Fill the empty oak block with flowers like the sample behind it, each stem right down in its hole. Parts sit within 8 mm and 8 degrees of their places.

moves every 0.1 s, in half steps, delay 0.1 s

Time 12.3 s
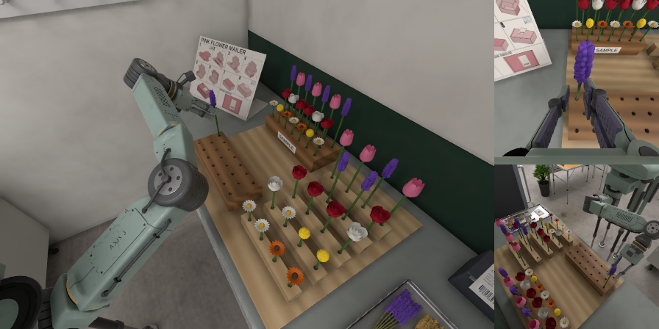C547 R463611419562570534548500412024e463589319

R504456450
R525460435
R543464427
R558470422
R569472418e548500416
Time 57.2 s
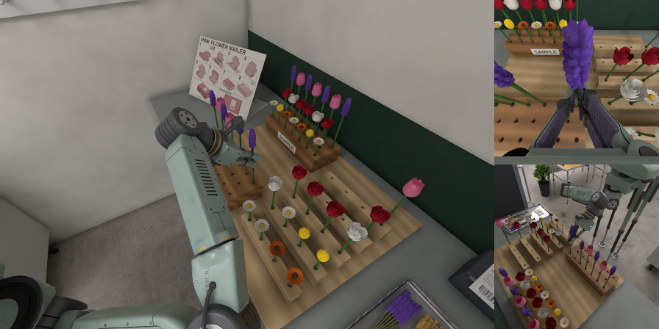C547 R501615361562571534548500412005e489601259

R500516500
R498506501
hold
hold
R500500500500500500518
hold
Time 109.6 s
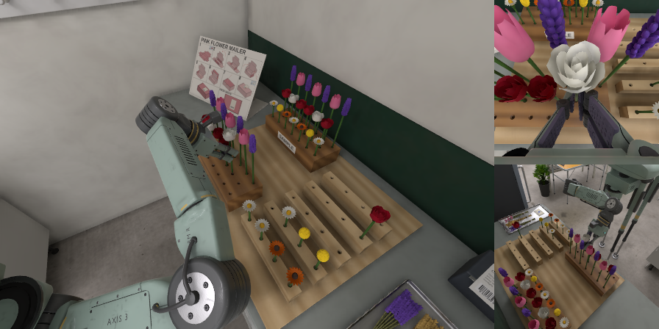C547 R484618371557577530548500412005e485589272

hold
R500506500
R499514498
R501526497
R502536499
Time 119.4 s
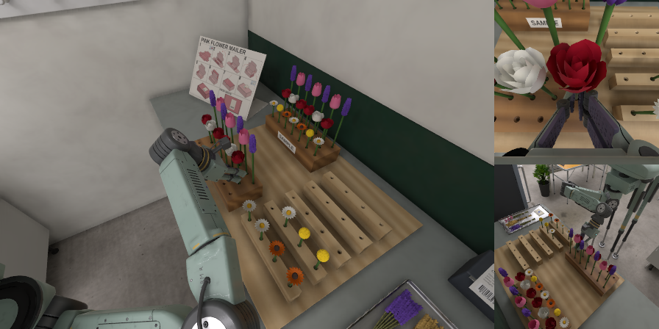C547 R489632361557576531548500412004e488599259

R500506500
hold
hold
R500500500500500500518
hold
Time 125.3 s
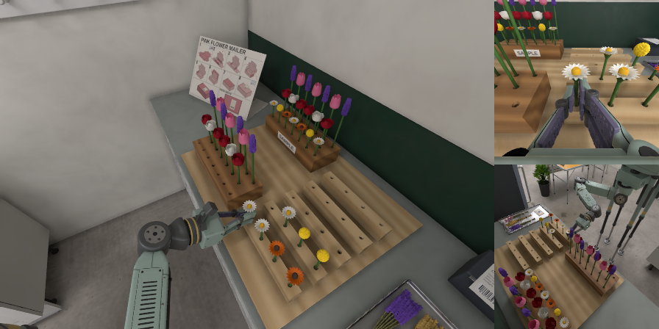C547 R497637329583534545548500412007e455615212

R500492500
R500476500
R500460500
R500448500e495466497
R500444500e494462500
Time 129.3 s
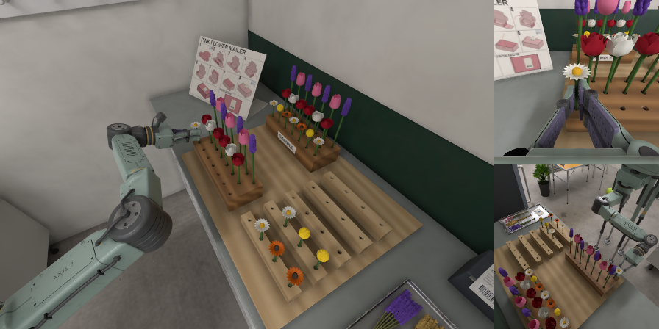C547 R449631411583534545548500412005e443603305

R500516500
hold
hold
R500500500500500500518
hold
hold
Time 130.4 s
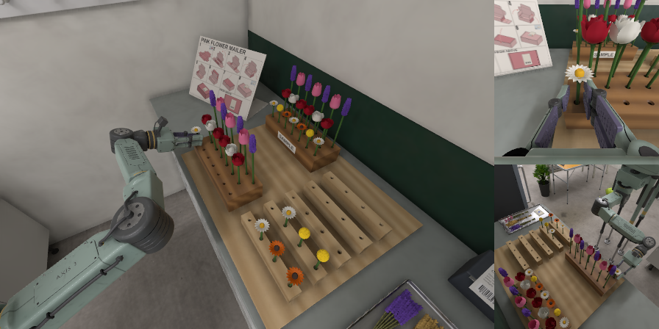C547 R449635411583534545548500412024e443605306

R465490484e490470501
R451480468e488452496
R448476452e494456487
R462476430
R482478415
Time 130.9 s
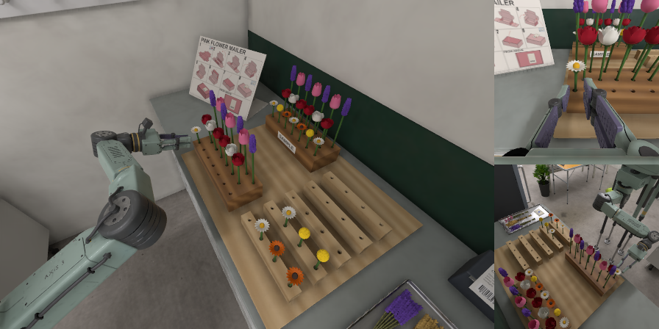C547 R438631403582533546548500412024e442597305

R507478403
R527484398
R544490392
R552492396
R558494396
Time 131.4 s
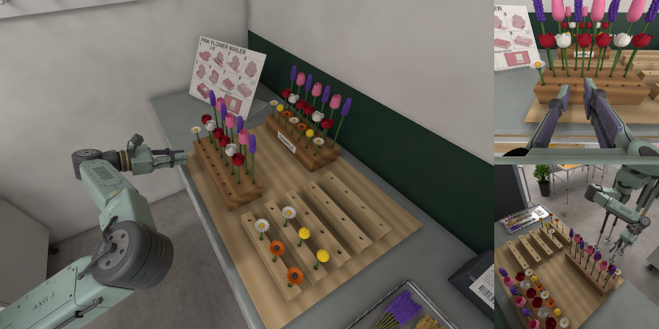C547 R443627377582534546548500413024e451592285

R561494399e535510379
R564496401
R564498403
R563498405
R564498403
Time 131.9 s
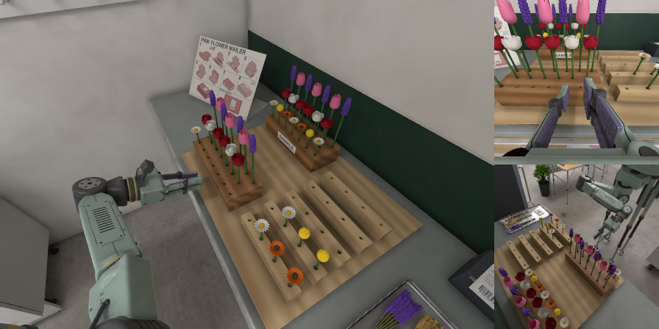C547 R457626353582534546548500412024e459593252

R563500405e480516359
R567502404e467520357
R568506406e456526361
R567512410e448534370
R573518415e442538384
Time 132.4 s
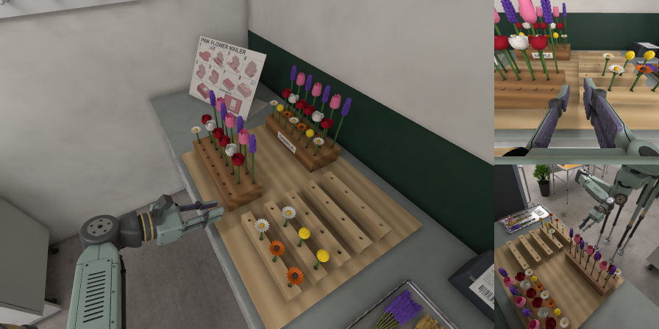C547 R476626325583534545548500412024e452599214

R576526424e445540405
R575530446e460536437
R571532472
R566532501
R560530522
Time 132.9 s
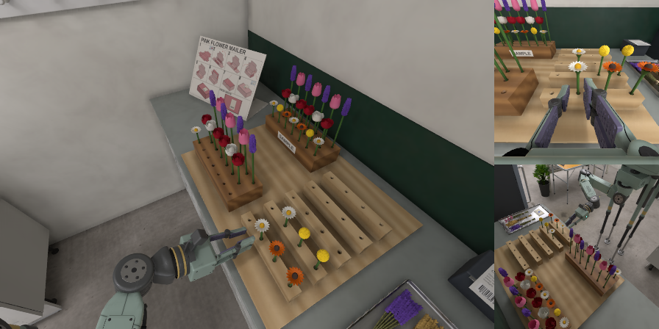C547 R496634310583534545548500412024e441609192

R545520527e526514527
R528510520e517502520
R512502511
hold
hold
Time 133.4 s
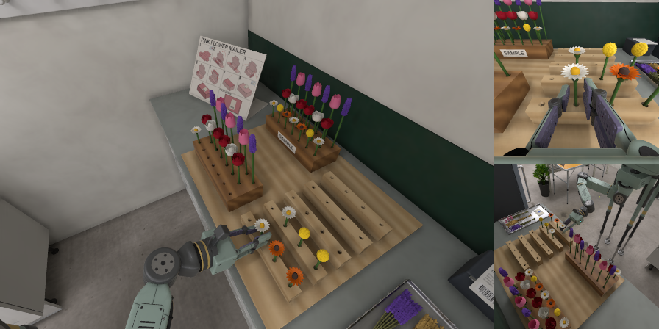C547 R504637315583534545548500412024e445612197

hold
R500500500500500500482
hold
hold
hold
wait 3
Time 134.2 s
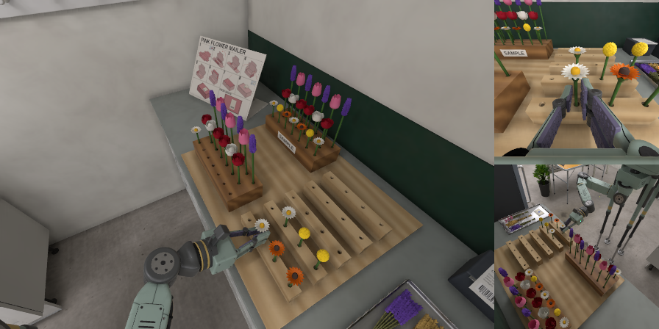C547 R504637315583534545548500412014e445612197

hold
R500492500
R500476500
R500460500
R500446500e492460501
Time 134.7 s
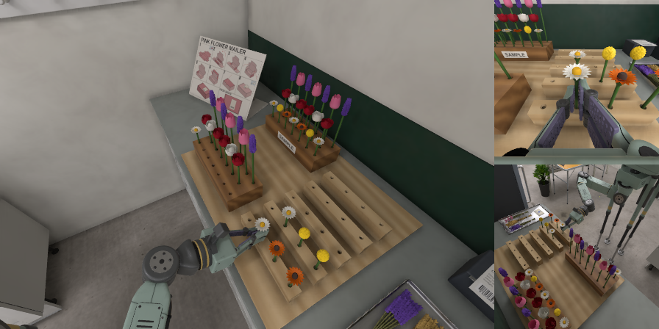C547 R504635315583534545548500412005e445611197

R500444500e490456501
R500446500e489462499
R492456509e496470508
R481462525e508472523
R467468545e520472540
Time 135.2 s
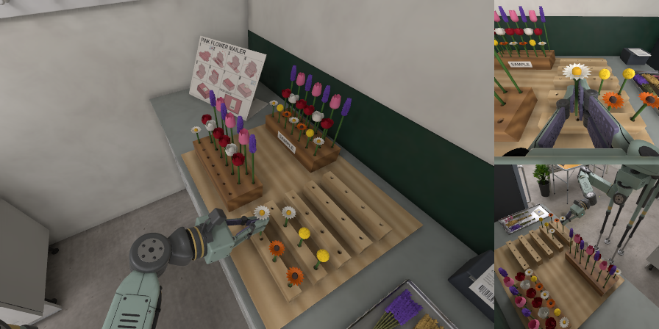C547 R503621316583534545548500412005e443602198

R454474564e529468562
R442480578e535466581
R436488587e536468595
R434494592e537478606
R436498593e542508614
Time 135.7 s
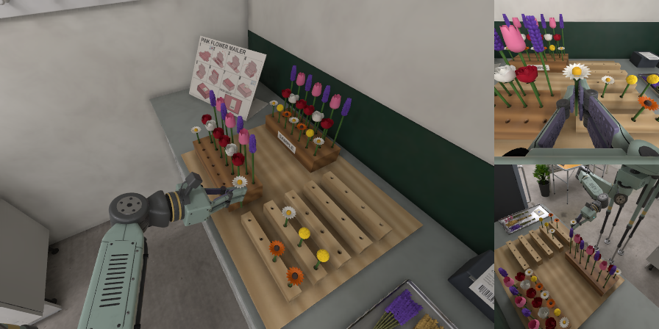C547 R489615336583534545548500412005e451593216

R438500592e537512616
R437504595
R441506594
R442508597
R449512595
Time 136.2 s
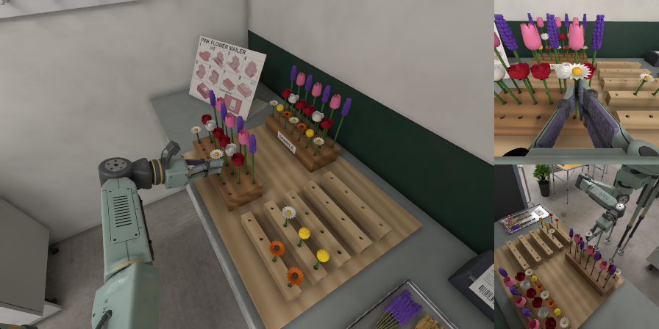C547 R473616361583534545548500412005e459593247

R461514585
R473514570
R486514551
R495510529
R500504513
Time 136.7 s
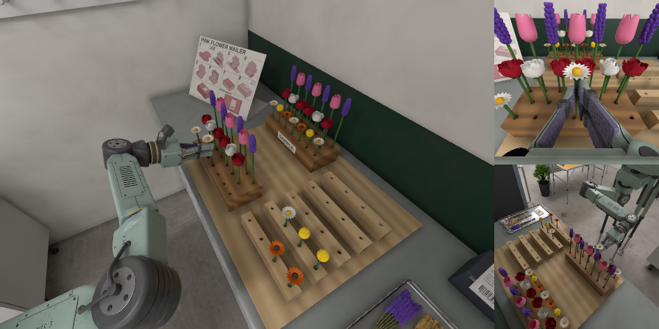C547 R465619379583534545547500412005e457594272

Re497494499
hold
hold
hold
R499506498
R499514498
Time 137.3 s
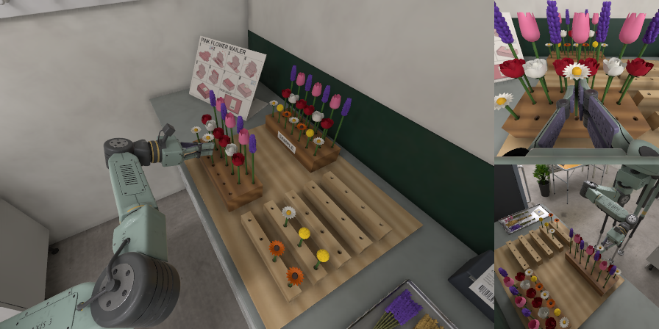C547 R465620381583534545548500412005e456594273

R500526500
R500536500
R500548500
R500552500
R500546500
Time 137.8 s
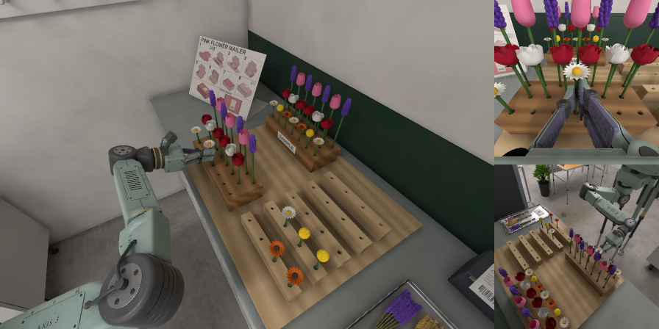C547 R465626380583534545548500412005e457597274

R500532500
R500518500
hold
hold
hold
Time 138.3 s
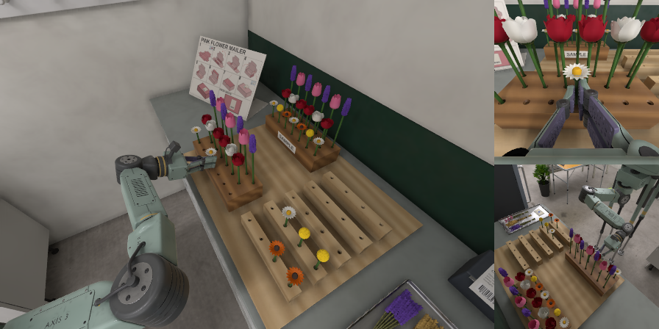C547 R465635380583534545548500412005e458601275

R500498500500500500518
hold
R500500500
hold
hold
hold
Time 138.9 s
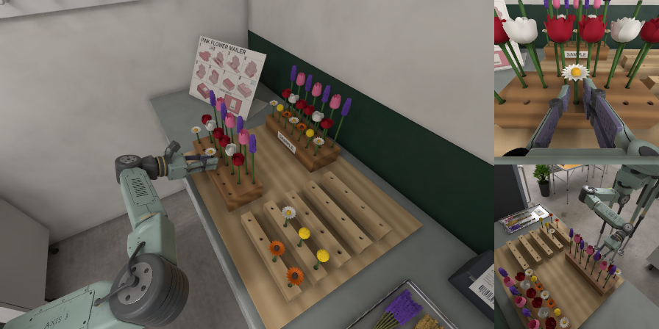C547 R465635380583534545548500412024e458601275

R491498497
R473492490
R460484480
R454478469
R462476456e498476482
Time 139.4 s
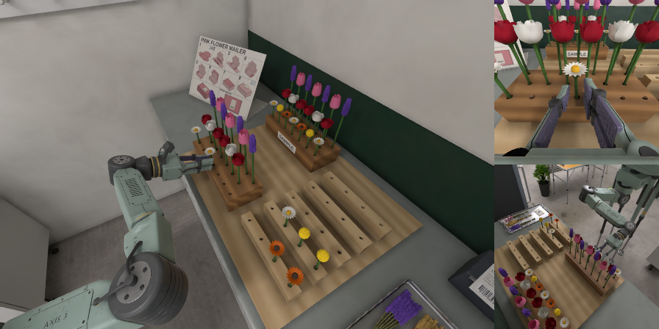C547 R460633378583534545548500412024e458600275

R478476440
R499478422
R520480407
R537484401
R548488397
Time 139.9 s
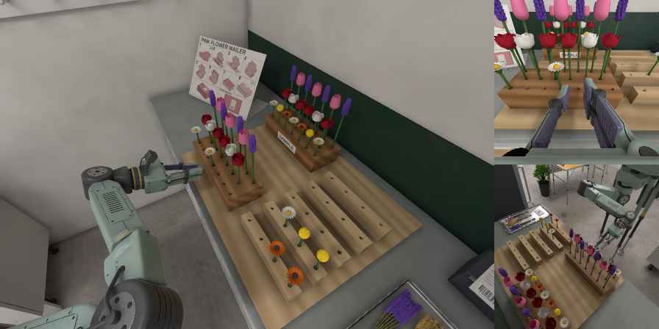C547 R456627361582533546548500412024e459595261

R553492400e492504363
R558494403e482508358
R561496404e471516358
R563498405e460524362
R563502405e449530365
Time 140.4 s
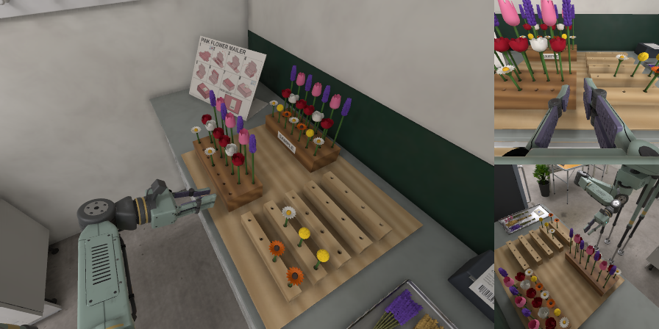C547 R470625334583534545548500412024e456598223

R564504403e437534369
R562508408e432536384
R562514408e425536394
R561520412e426536411
R563524422e437540430
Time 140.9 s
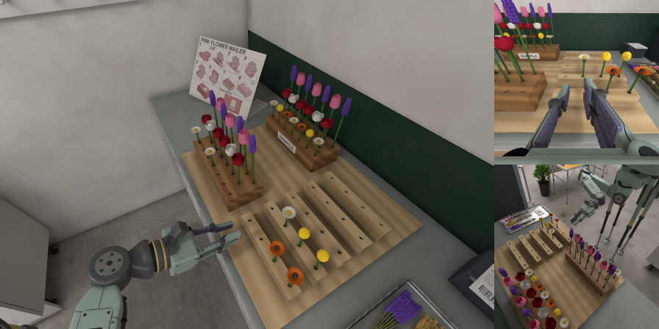C547 R487627309583534545548500412024e439607191

R564528440e456534456
R566530463
R563530492
R560528516
R549524528e537512530
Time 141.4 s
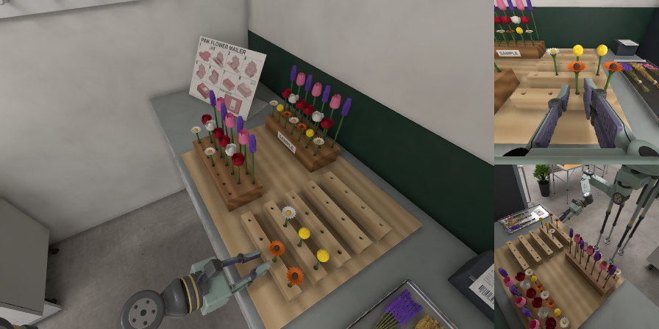C547 R502633296583534545548500412024e430615181

R534514525e530504526
R518506515
R506502506
hold
hold
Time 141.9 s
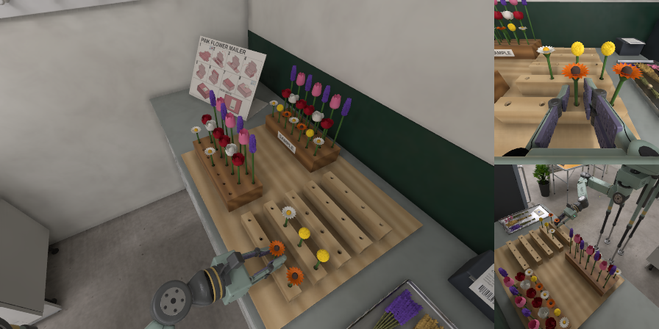C547 R512638300583534545548500412024e436618186

hold
R500500500500500500482
hold
hold
hold
hold
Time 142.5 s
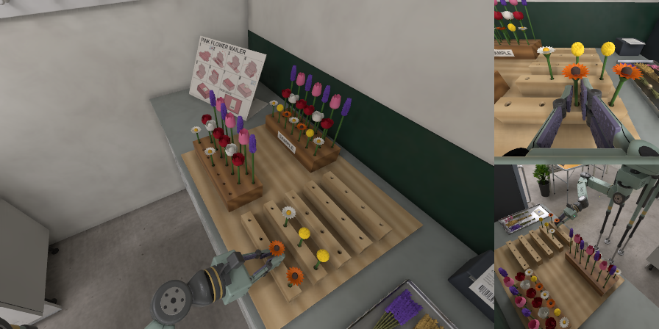C547 R512637301583534545548500412009e436618186

hold
R500492500
R500476500
R500460500
R500448500e494456502
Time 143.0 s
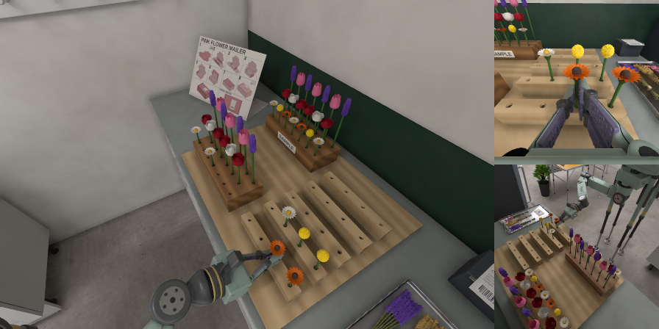C547 R512635301583534545548500412005e436616186

R499444498
R500446500
R491452509
R477458525e506462517
R460462545e518464530
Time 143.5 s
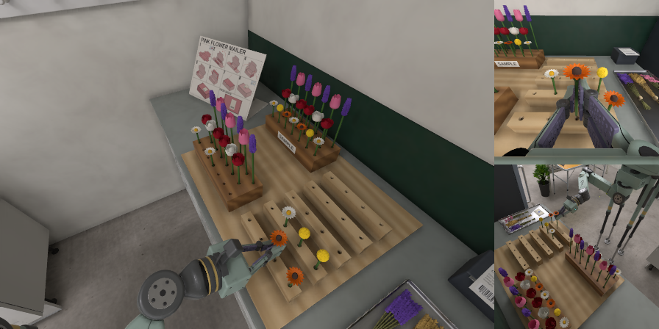C547 R512623301583534545548500412005e435606187

R442466566e530462547
R429474578e539462559
R428480581e541460573
R427484584e542460583
R427490585e550482593
